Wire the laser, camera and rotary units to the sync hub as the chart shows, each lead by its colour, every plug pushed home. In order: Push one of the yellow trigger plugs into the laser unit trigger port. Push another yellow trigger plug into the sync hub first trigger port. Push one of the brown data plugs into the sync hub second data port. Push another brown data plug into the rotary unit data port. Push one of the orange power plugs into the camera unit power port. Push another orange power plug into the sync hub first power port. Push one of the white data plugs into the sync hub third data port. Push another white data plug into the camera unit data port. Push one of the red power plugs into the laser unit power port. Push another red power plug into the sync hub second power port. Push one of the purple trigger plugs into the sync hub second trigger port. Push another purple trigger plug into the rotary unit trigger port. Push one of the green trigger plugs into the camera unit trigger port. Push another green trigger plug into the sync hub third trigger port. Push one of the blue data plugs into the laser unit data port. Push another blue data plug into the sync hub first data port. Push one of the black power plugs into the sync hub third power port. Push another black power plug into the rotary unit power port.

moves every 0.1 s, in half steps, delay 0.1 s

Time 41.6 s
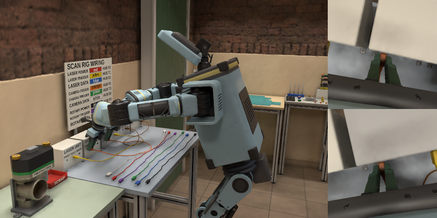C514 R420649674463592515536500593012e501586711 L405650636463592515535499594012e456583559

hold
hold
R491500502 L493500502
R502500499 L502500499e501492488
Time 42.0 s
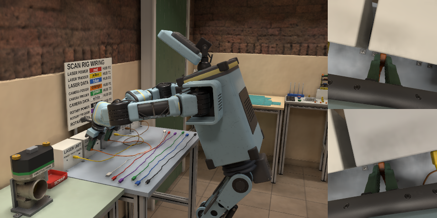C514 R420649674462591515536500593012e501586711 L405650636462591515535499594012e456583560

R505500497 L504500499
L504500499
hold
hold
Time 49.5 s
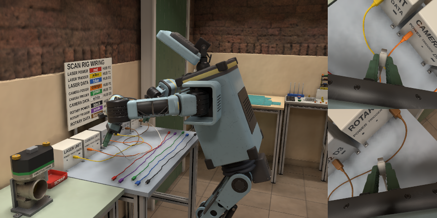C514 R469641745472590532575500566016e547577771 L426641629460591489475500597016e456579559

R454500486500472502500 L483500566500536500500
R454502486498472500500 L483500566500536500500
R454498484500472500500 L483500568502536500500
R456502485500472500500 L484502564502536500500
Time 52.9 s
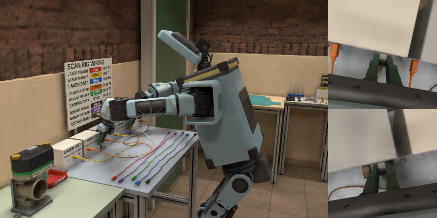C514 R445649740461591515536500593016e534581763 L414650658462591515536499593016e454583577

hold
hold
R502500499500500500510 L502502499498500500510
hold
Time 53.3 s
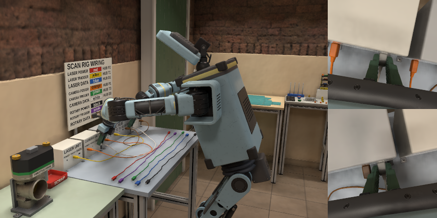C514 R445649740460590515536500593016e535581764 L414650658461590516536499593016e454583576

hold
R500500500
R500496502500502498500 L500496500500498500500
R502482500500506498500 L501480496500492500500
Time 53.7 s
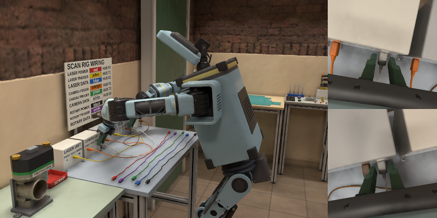C514 R445649740460590515536500593026e535581764 L414650658461591516536499593026e454583576

R508468502500514500500 L505466489500484500500
R522462503500526500500e507476506 L511458472500474500500
R534466504500534500496e510476509 L516462454500466500496
R546480507500538500500 L522476439500462500500
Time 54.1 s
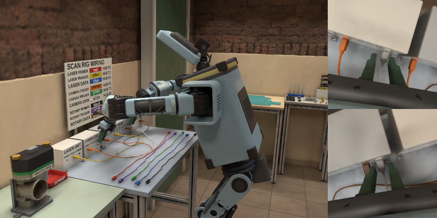C514 R448644740462591519546500589026e536578765 L416644655459591511525499597026e454580575

R554496507500538500500 L526494430500462500500
R556498506500538500500 L527498424500462500500
R556500506500538500500 L527500424500460500500
R556500506500538498500 L529502425498460500500
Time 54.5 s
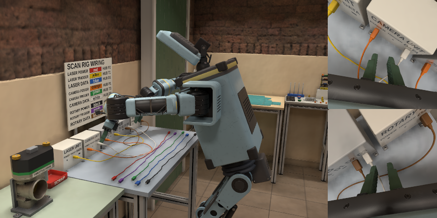C514 R458641742468590529569501573022e539576767 L421641641458591500497499600022e455579565

R558502506500538498500 L529502425499462498500
R558500506500538500500 L529500425500462498500
R556500506500538500500 L529500427500460500500
R556500506500536498500 L531500427498462500500
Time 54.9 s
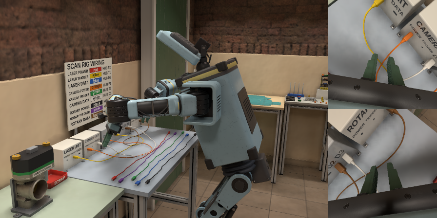C514 R471641743478590537586501551022e543577769 L427641624460591488468499595022e457579555

R557500504500536498500 L531500427498462500500
R559500505500538500500 L529500425500460500500e518496455
R559500505500538500500 L531502425500460500500
R557500504500538500500 L531500425498462500500
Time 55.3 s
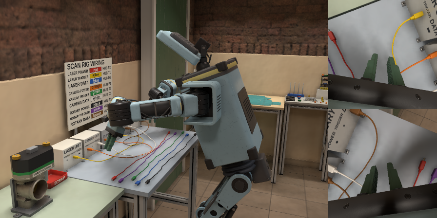C514 R483641744488590541597501525022e547578771 L434641609466591476442499582022e460579546

R557500504500538498500 L531500427498462500500
R557500504500538498500 L531502427500462500500
R557502502500538500500e524498510 L531506427500462500500
R557510502500538500500 L532512430500462498500
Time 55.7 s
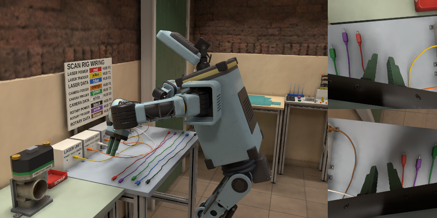C514 R495641745501590543600501497022e552579773 L440641593474591467421499562022e466579535

R555518504500536498500 L531518434500462498500
R543522503500530498500 L524524446498468500500
R529520501500522500500 L515522465498476500500
R512512501500512500500 L508512484
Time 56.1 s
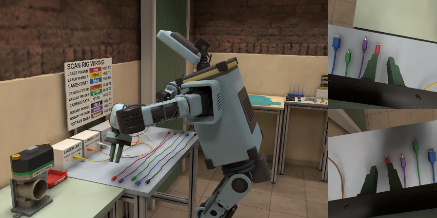C514 R507644746512590541596501471022e556580775 L446645579484591462408500539022e472581526

R504506501
L500500500500500500500
hold
R500502500 L498504500
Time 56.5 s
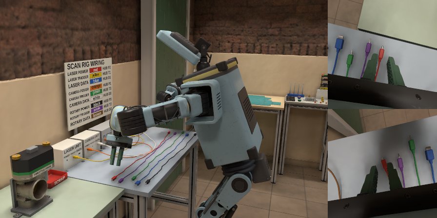C514 R508646746514590541594501466022e557581775 L448647577486591461406500534022e473581525

R502512500500496500500 L499514498
R503530503500490500500 L498530493
R505550505500486500500 L497550489
R506560508498486500500 L497560487500498500500
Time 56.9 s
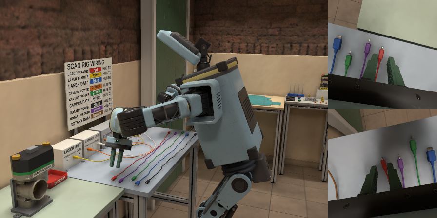C514 R509649746512590541595501469022e557582775 L447650576486591461406500534022e473582525

R504554507 L499554489
R503536505 L498536493e500506502
R502516500 L499518498
R500504500
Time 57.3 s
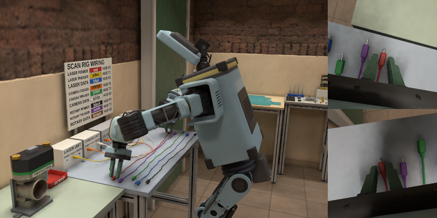C514 R510660748510591541597500475022e559587775 L447661574487591460406500533022e473586525

hold
R500500500500500500478 L500498500500500500478
hold
hold
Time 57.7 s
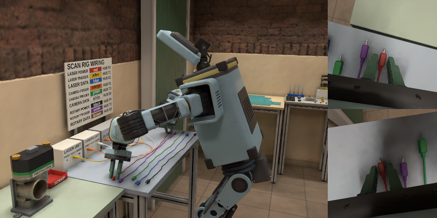C514 R510661748510591541597500475021e559587775 L447661574486591460406500533016e473586525

hold
hold
hold
R495484497500494500500 L498484501500506500500
R488466491500486500500 L493466502500514500500
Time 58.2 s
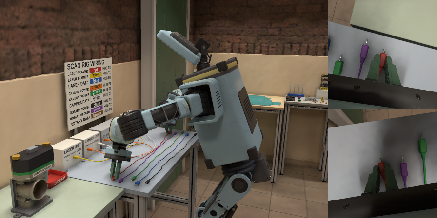C514 R510660748510591541597500476012e559587775 L447661574486591460406500533012e473586525

R472450481500476502500 L482450506500526500500
R455442466500468500500e465472493 L470444511500536500500
R440440454500466500500e444470484 L461442515500538500500
R429446445500464500500 L456446518500540500500
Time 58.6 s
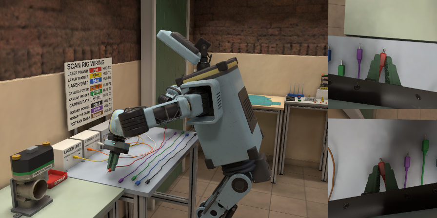C514 R502649742502591542600501495012e555583774 L442650575478591464415500552012e474582523

R425460440500464500500 L451456521500540500500
R419474436500464500500 L449470522500540500500
R418488434500464500500 L447484522500540500500
R416496433500464500500 L445494521500540500500
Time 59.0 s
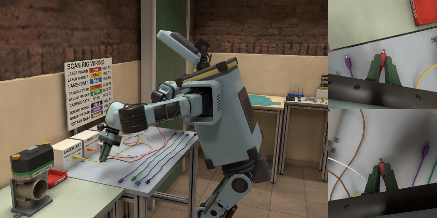C514 R486641729491591541598500521012e540579767 L431642580469591472434500575012e474578523

R416500433500464502500 L449500522502538500500e494492507
R418500434500464502500 L451500523501538502500
R418500432500464502500 L449500522500540502500
R418500432500464502500 L449500522500540500500
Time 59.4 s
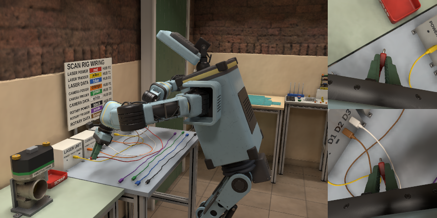C514 R468641714480590538588500547012e526579757 L420641585461591483459500591012e473577525

R418500432500464500500 L449500524500540500500
R418500432500464500500 L450500525500540500500
R418500432500464502500 L451500523500540500500
R418500432500464502500 L451500523502540500500
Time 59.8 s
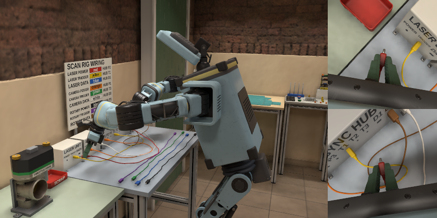C514 R450641699471590531573500568012e514579744 L409641590458591495487500599012e471577527

R420502432500464502500 L453500523502538500500
R422504433500462502500 L453502521500538500500
R432512444498462501500 L460516519500540500500
R447524456498466500500 L469530515500538500500
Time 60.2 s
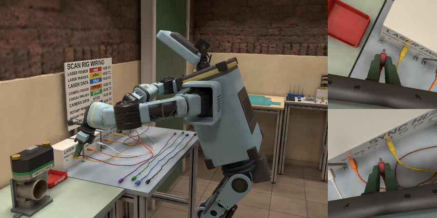C514 R434642684463590522551500586012e506580730 L399642594459591508517499599012e469578530

R470536474500474500500 L483540510500530500500e496508509
R488540489500484502500 L494540507500520500500
R498526500500492502500 L500524502
hold
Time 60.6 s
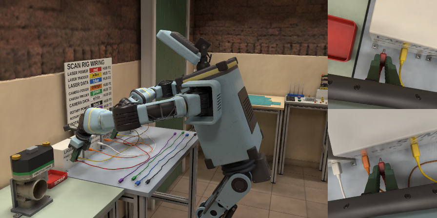C514 R428649679460590515537500593012e504584724 L396650596461591515535499594012e467580533

R500500502
hold
hold
R496500501 L495500497
R491500504 L489500493
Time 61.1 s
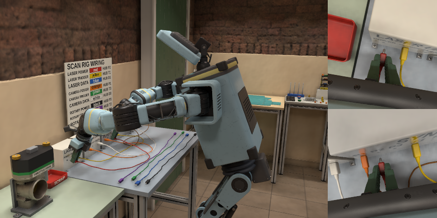C514 R428649680460590515536500593012e504584724 L396650596461591515535499594012e467580533

R489502503 L488500497
R489500503 L489500501
R491500504 L491500504
R491500504 L491500504
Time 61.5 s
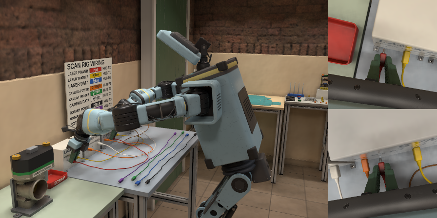C514 R426649680460590515536500593012e504585723 L393650596461591515535499594012e467580534

R491500504 L490500506
R488500505 L488500505
R482502508 L482502506
R477502511 L478500507501502502500
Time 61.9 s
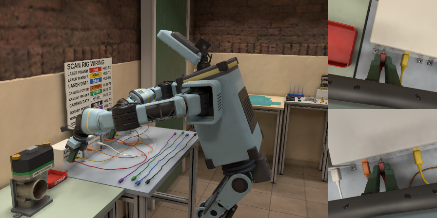C514 R424649681460591515536500593012e504585722 L392650596461591515535499594012e466581535

R472502512 L473502510
R472502512 L473502510
R475502510 L475502508
hold
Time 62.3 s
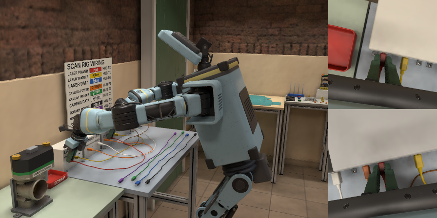C514 R423649682462591515536500593012e503585720 L390650597462591515536499593012e465581538

hold
R491502504 L493500502
R502502500 L502500499
R504502499 L505500497
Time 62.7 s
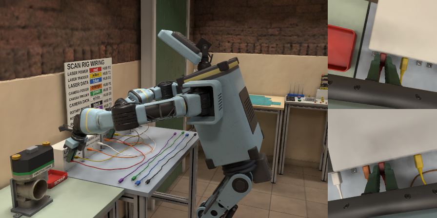C514 R423649682461591515536500593012e503585720 L390650597461591516536499593012e465581537

hold
hold
R502500500500500498510 L502500499498498500510
hold
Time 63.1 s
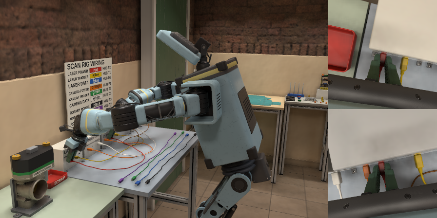C514 R423649682460590515536500593012e504585722 L390650597460590516536499593012e465581536

L504500499500500498500
hold
L500500500
R502490500 L500490500
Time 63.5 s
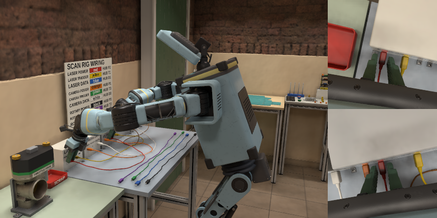C514 R423649681460590515536500593022e504585721 L391650597461591516535499594022e466581536

R502478499 L502478499
R507462498 L507462496
R514456495 L514454495
R516460494 L516460494
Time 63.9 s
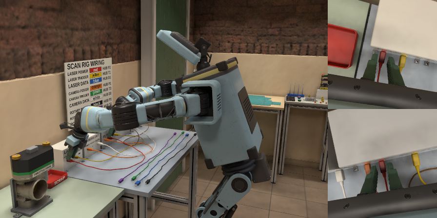C514 R424645681460591515536500593022e504582722 L391646596461591516535499593022e466579534

R514476493 L514476495
R507490496 L507490496
hold
R500500500
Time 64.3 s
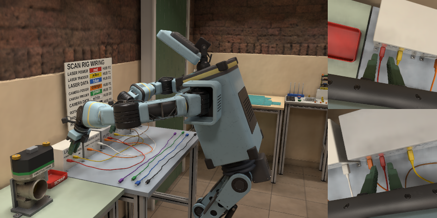C514 R427639680460590516536500593022e504579724 L394640595461591516535499594022e468577531

hold
hold
B497496500
B492489500
B486481500
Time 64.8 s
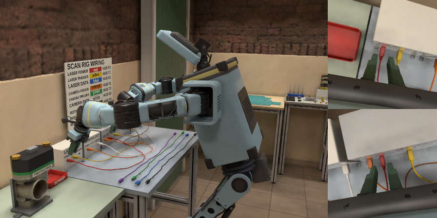C514 R427639680460591516536500593022e505579725 L394640595461591516535499594022e469577532

B481474500
B477470500
B476468500
B476468500
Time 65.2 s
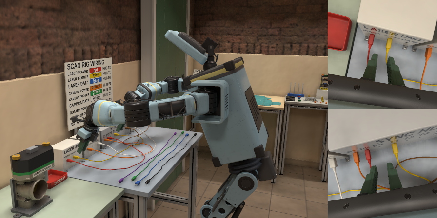C514 R438639687460591516536500593022e515579731 L405640602461591516535499593022e479577538

B479471500
B482476500
B487482500
L497504497500500500500 B492490500
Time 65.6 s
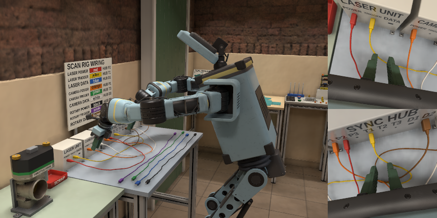C514 R451639696460590515536500593022e528579740 L419639611461591516535499593022e492577547

hold
hold
hold
hold
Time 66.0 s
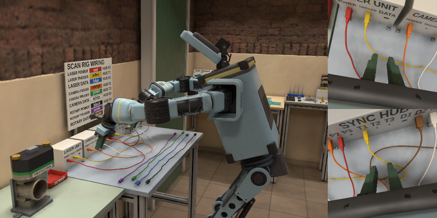C514 R454639697460590515536500593022e531579742 L421640613460590516535499593022e495577548

hold
hold
hold
R501502502500506500500 L500502498500494500500
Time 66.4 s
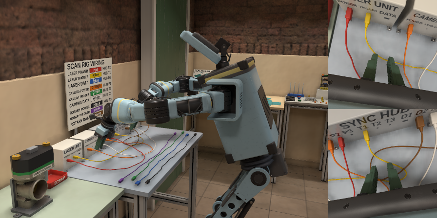C514 R454639697460590515536500593022e531579741 L421640613461591516535499593022e495577548

R509504506500514500500 L503504495500486500500
R523506516500524500500 L510506486500474500500
R535506525500534500500 L517506475500466500500
R547506535500538500500 L525506467500462500500
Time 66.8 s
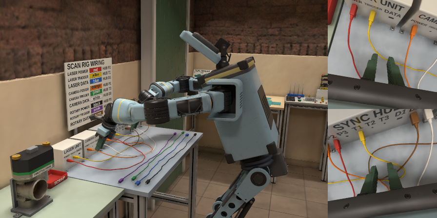C514 R456640699462590519545500589022e531579742 L422640611459591512525499597022e495577548

R555506537500538500500 L528506464500462500500
R558506539500538500500 L530504462500462500500
R558506539500538500500 L530500462500462500500
R558504539500538498500 L530500462500462500500
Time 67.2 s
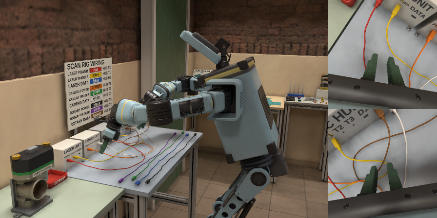C514 R467641707468590529568501573022e534579749 L428641603458591500497499600022e498578544

R558502539500538498500 L530500462500462500500
R558502539500536498500 L530500462500462498500
R560500540500538500500 L530500462500462500500
R558500539500538500500 L532500463498462500500
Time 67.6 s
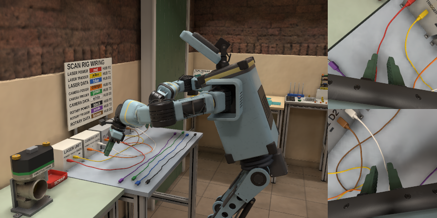C514 R480642715478590536586500551022e538580756 L434641595460591488469499595022e501578540

R559500538500538498500 L532500463498462500500
R559500538500538498500 L532500463500460500500
R559500536500538500500 L532500465500462500500
R561500538500538500500e525488531 L532500463500462498500e511492488
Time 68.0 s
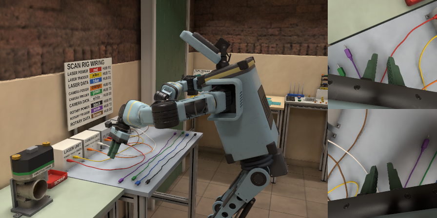C514 R492641724489591541597501525022e543581763 L441641587465591477443499582022e504578537

R561500538500538498500e525476531 L532500463500462498500
R559500538500538498500e524470529 L532500465500462500500
R559502536500538498500e528478530 L534506463498462500500
R559508536500538500500e531494531 L534512463500462500500
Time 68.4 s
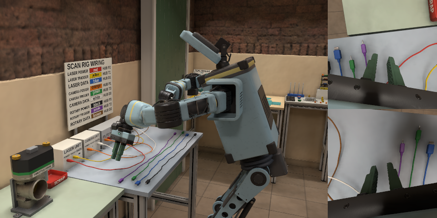C514 R505642732501591542600501497022e549577770 L448642579473591468422499563022e506577535

R557516535500536500500 L531520467500462500500
R547524526500530498500 L525524473500468498500
R531520518500524500500 L517520482500476500500
R515514508500514500500 L509514490500486500500
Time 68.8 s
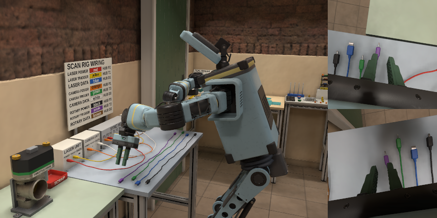C514 R517645739511591541596501471022e556578777 L455645572483591462408499540022e509578533

R503504503
hold
hold
hold
R501512502500498500500 L499512498
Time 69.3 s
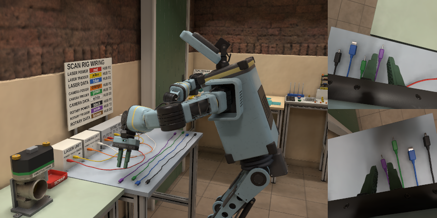C514 R519646740514591540594501465022e557579778 L456647571485591461406499534022e509578532

R503528505500496500500 L498528493
R504550507500492500500 L499550489
R504560507500492500500 L497560487
R504554507 L497554489
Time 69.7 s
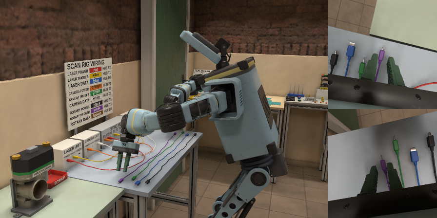C514 R519652741513591540595501468022e558582778 L456653570485591461406499534022e509580533

R503536505500498500500 L498536493500500500500
R501518502 L499518498
R500506500
L500500500
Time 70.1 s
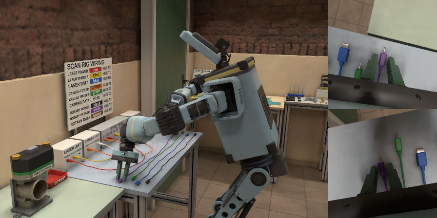C514 R520661742512590541596501470022e558586777 L455661568486591461406500534022e508583534

R500500500500500500478 L500500500500500500478
hold
hold
hold
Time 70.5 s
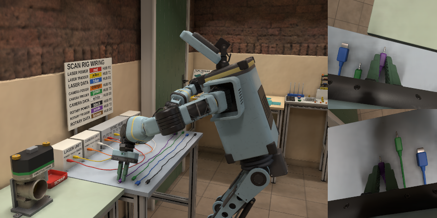C514 R520661742512591541596501470012e558586777 L455661568486591461406500534012e508583534

hold
hold
R498484501500494500500 L499484504500506500500
R493466502500488500500 L497466514500512500500
R484450506500480500500 L495450536500520500500
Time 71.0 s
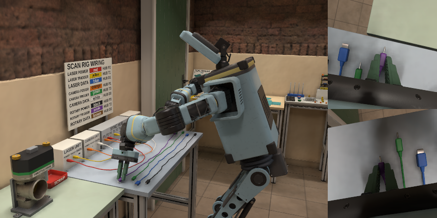C514 R519658742511591541596501473012e558585778 L455659569484591462407500537012e508582534

R474442512500472500500 L492442558500528500500
R465440516500470500500 L488440581500532500500e470482528
R458446518500470500500 L486444596500534500500
R454460519500468500500 L487456602500534500500
